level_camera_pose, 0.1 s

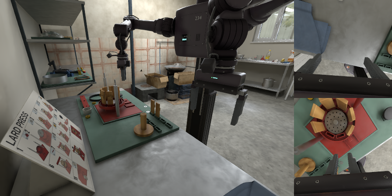R -153 203 881, 0 100 0, 7 0 100, 24. L 190 185 357, 0 100 0, -66 0 76, 110. Base. Camera 451, 0 36 93, 100 0 0
R462551470500600500507500600024 L548546339500600500434500576110 B500500500

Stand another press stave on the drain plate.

R472551464500600500464500593024 L547546339500600500434500576110
